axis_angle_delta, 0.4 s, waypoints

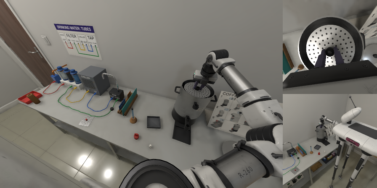R 838 -152 324, 22 -1 -97, -2 -100 0, 26. Base. Camera 248 29 715, 69 26 -68, 35 -94 0

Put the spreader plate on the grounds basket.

position: 0.0 0.0 -1.1; gripper: 1.5
base: 0.0 0.0 0.0
